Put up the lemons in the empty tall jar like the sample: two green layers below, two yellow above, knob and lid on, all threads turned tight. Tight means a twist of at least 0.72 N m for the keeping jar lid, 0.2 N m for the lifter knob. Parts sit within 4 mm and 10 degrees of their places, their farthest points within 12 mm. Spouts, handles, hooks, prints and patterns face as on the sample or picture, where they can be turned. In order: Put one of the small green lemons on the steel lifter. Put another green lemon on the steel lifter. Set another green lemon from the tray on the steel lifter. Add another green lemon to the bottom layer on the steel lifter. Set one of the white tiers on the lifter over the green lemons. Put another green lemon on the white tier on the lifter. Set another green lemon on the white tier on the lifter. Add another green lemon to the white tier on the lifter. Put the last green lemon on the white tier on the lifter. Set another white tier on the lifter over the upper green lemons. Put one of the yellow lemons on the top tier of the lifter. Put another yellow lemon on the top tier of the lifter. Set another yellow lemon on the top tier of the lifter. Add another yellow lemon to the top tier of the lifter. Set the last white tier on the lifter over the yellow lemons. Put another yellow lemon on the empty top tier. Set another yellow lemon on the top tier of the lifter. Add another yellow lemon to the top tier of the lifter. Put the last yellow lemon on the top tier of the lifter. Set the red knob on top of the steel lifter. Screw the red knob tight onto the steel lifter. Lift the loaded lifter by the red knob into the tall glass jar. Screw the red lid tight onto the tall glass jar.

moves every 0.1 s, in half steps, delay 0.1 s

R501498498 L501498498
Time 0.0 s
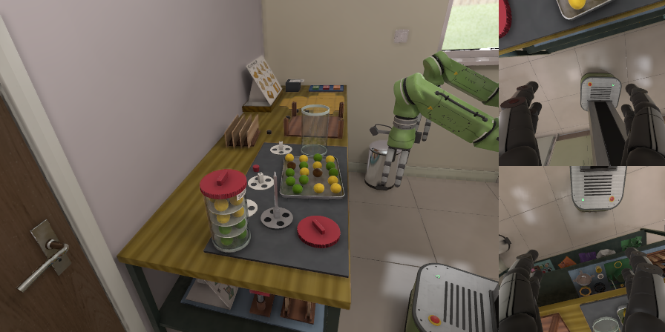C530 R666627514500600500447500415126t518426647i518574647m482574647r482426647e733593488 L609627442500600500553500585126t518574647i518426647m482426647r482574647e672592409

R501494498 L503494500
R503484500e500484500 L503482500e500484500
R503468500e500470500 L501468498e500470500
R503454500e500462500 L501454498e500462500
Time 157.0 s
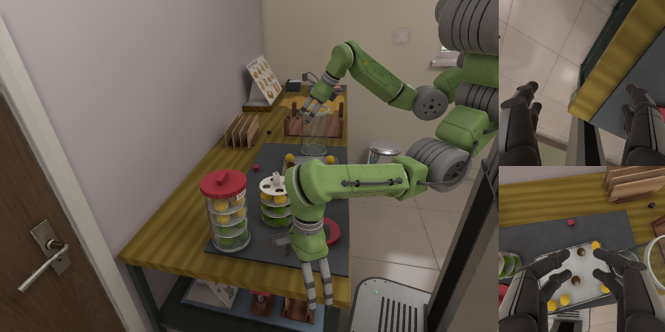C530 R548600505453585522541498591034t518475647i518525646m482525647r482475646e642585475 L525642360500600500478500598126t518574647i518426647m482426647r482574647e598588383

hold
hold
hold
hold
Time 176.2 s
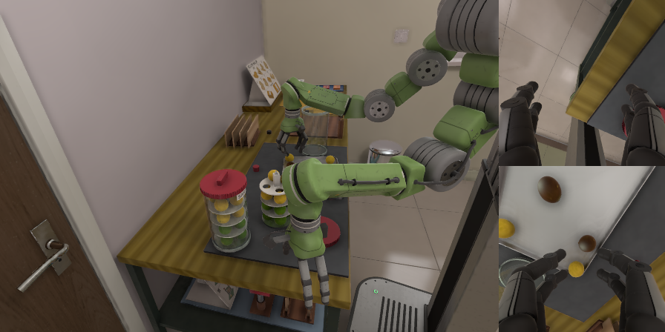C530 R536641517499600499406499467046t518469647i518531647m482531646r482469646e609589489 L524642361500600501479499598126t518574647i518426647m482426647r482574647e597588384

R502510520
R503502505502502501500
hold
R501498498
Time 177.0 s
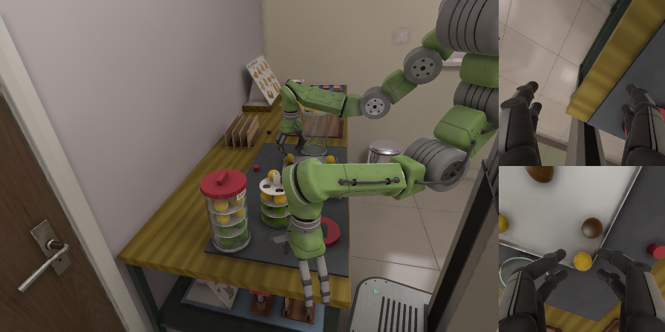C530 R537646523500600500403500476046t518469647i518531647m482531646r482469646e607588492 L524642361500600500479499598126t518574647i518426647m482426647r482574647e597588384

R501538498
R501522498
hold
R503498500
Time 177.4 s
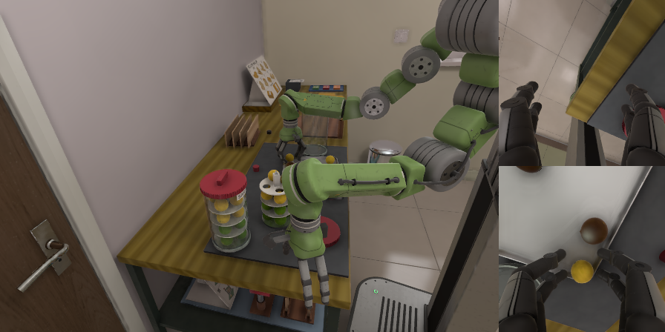C530 R536653523500600500403500476046t518469647i518531647m482531646r482469646e607588492 L524642361500600500479500598126t518574647i518426647m482426647r482574647e597588384

hold
Rt500503500i500497500m500498500r500503500
R502500501t500508500i500491500m500492500r500508500
Rt500501500i500498500m500498500r500502500
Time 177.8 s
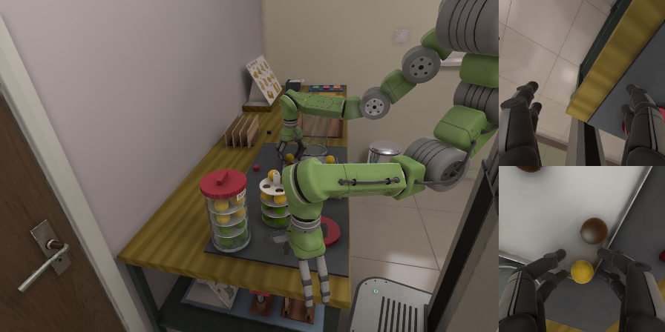C530 R536653523500600500403500476046t518470647i518531647m482531646r482469646e607588492 L524642361500600500479500598126t518574647i518426647m482426647r482574647e597588384

R503500500t500505499i500492499m500492499r500507499
Rt500503500i500497500m500497500r500503500
Ri500495500m500496500r500504500
Rt500504500m500501500r500499500
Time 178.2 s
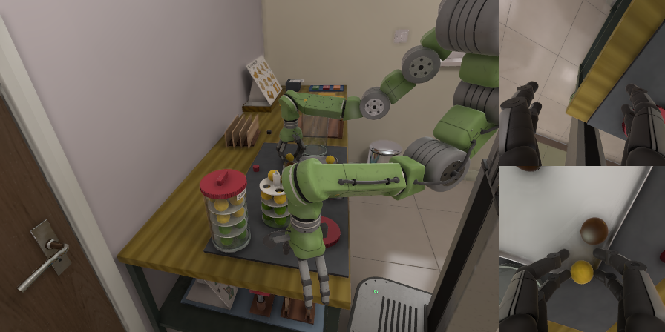C530 R536654523500600500403500476032t518475646i518524646m482525646r482475646e607588492 L524642361500600500479500598126t518574647i518426647m482426647r482574647e597588384

Rt500501499i500497499m500496499r500504499
Rt500504499i500493498m500491498r500509498
Rt500504498i500492497m500489497r500511497
Rt500505499i500492498m500489498r500511498
R503494500r500510497
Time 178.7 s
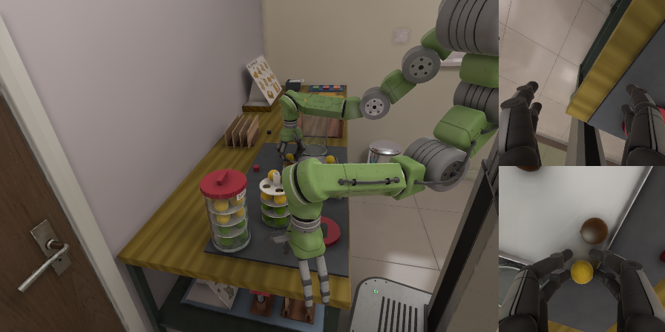C530 R536654523500600500403500476021t518480645i518517645m482524646r482476646e607588492 L524642361500600500479500598126t518574647i518426647m482426647r482574647e597588384

R503488500
R501472498i500499500m500490497r500510497
R501456498
R501452498t500496502i500509503m500496500r500504501
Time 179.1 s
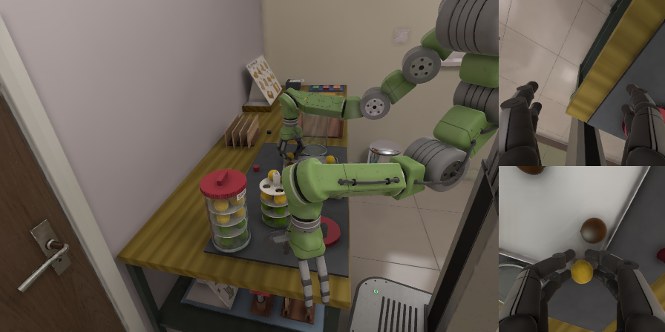C530 R536651523500600500403500476013t518484645i518512644m482524647r482476646e607588492 L524642361500600500479500598126t518574647i518426647m482426647r482574647e597588384

R499456492m500495500
R490462468502498501500r500505500
R481464445502498504500m500494499r500506499
R472456422502500504500i500501500m500493498r500507498
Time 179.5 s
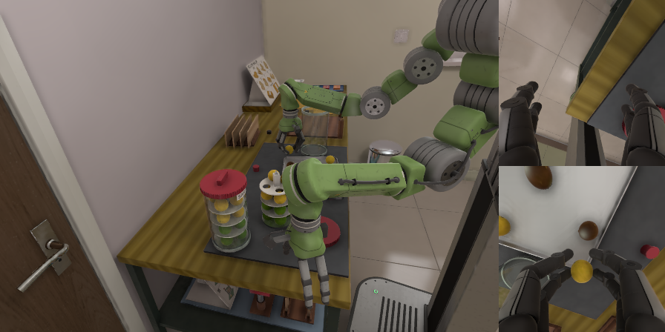C530 R535641519499600501403499476024t518480646i518520646m482524648r482475648e607587491 L524642361500600500479500598126t518574647i518426647m482426647r482574647e597588384

R466448404502498504500r500508498
R464444397502498504500m500492498r500509498
R466446394502498504500m500491498
R466444394502498504500r500510497
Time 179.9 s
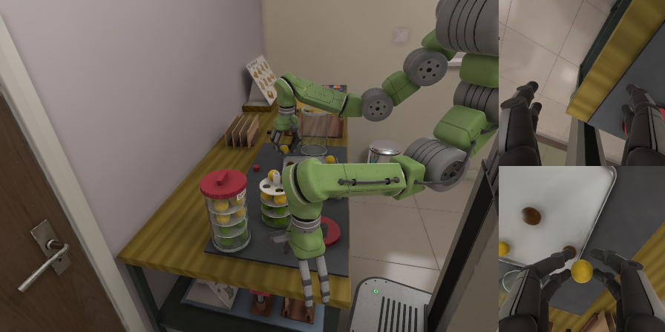C530 R527631500496600502403496475025t518480647i518521647m482524647r482476648e604586483 L524642361500600500479500598126t518574647i518426647m482426647r482574647e597588384

R468442395502498504500m500490498r500510497
R471442395502498501500m500490497r500511496
R475444396503498500500m500489497r500511496
R478448396503498500500m500488496r500512496
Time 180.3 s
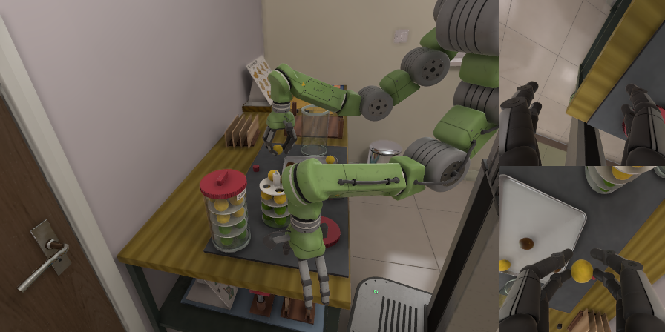C530 R520618476493600505404495473025t518480647i518521646m482524648r482476647e597581473 L524642361500600500479500598126t518574647i518426647m482426647r482574647e597588384

R482452399503500500500
R489460413m500487496r500512496
R493470427501500498500m500487496r500513496
R496476436501502498500m500486496
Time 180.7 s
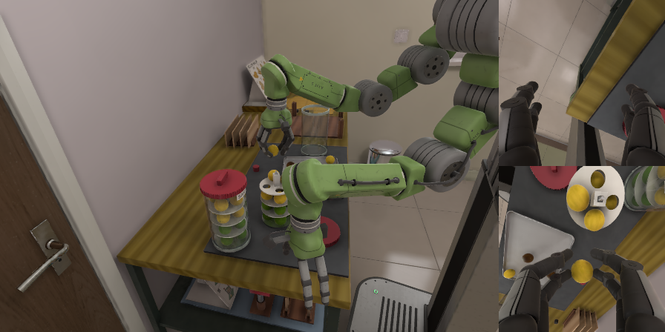C530 R515609454494600507404496473025t518480647i518521647m482524647r482477647e590573462 L524642361500600500479500598126t518574647i518426647m482426647r482574647e598588384

R499478439m500485495r500514496
R501482436501502498500
R503486434501504498500m500484495r500515496
R507492433503504500500
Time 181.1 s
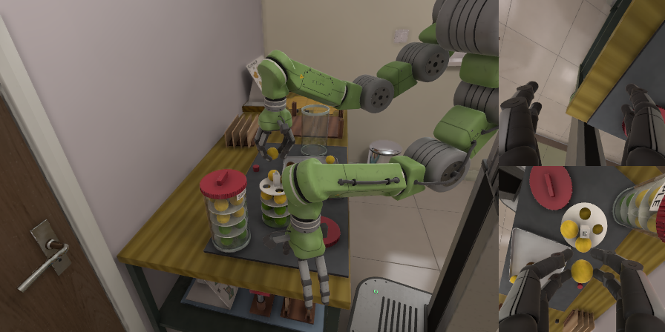C530 R514604440496600509403498474025t518480647i518521646m482524647r482477647e587567454 L524642361500600500479500598126t518574647i518426647m482426647r482574647e598588384

R509498432503504500500r500516495
R516510428501508498500m500483494
R519522427501510498500r500517495
R517536452502508501500m500482494
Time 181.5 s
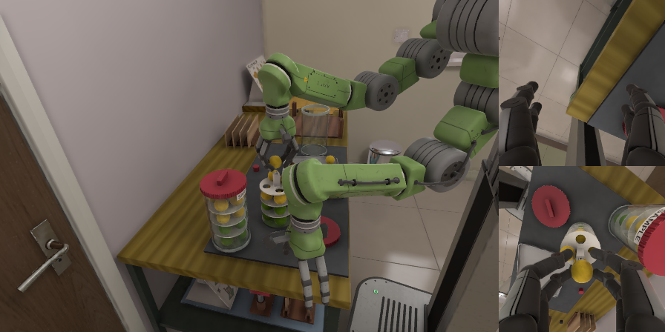C530 R515605424498599511402500479025t518480647i518521647m482523647r482477647e586563446 L524642361500600500479500598126t518574647i518426647m482426647r482574647e598588384

R511544481r500518494
R506548502499502502500m500482494
R503548513m500481494r500519494
R500544516m500481493
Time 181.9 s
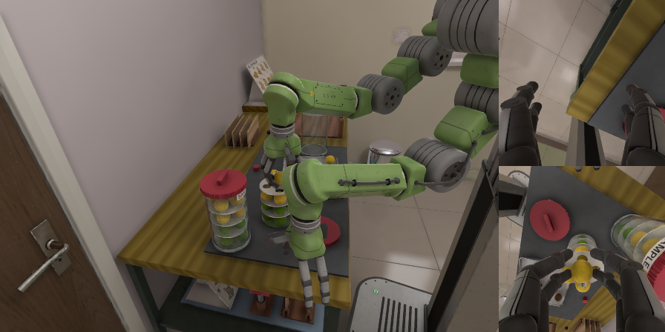C530 R517614418498599512402500483025t518480647i518521646m482523647r482477647e587565443 L524642361500600501479499598126t518574647i518426647m482426647r482574647e598588384

R501536514m500480493
R502520507r500520493
hold
R504500501m500479493r500521493
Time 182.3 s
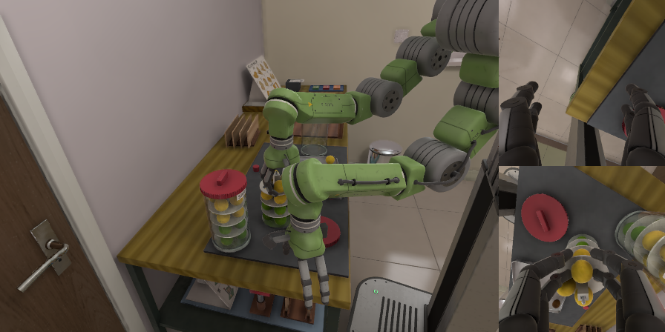C530 R516622420498599512402500483025t518480647i518521646m482523647r482477647e588567444 L524642361500600500479500598126t518574647i518426647m482426647r482574647e598588384

hold
Rt500497500i500503500m500481493r500518493
Rt500491500i500509500m500487494r500512494
Rt500490500i500510500m500491495r500509495
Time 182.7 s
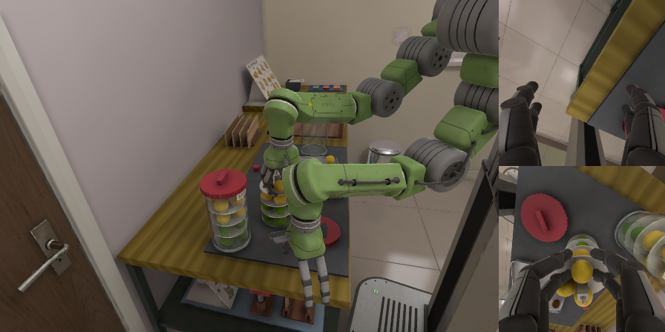C530 R516622420497599512402500483028t518478647i518522647m482523647r482477647e588567445 L524642361500600500479499598126t518574647i518426647m482426647r482574647e598588384

Rm500492495r500507495
Rm500493496r500506497
Rm500495497r500505498
Rm500496498r500504499
